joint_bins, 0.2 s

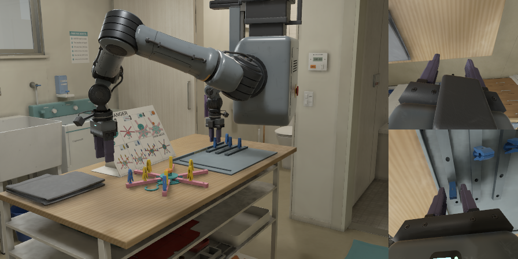R joints 96 76 -126 63 -64 15 8, 382 -693 64, -1 0 -100, -95 31 1, 34. L joints 119 37 -127 104 -66 18 31, 495 236 207, 0 0 -100, -85 53 0, 59. Torso joints 686. Base. Camera -199 1309 542, 32 -93 -20, -94 -33 -1

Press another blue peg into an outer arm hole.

122 126 128 127 134 130 130 0 128 128 128 128 128 128 128 161 128 128 128 128
